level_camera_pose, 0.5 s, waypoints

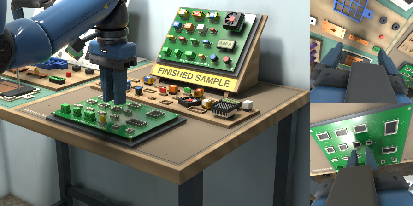R -94 341 1023, 0 100 -1, 77 0 -64, 24. L -337 260 1371, 5 100 7, 90 -2 -44, 94. Base. Camera 1217, -1 33 94, 100 2 0
R476585506500600499577500436024 L416565593505600507590498456094 B500500500

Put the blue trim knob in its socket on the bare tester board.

R488586543499600500574501432024
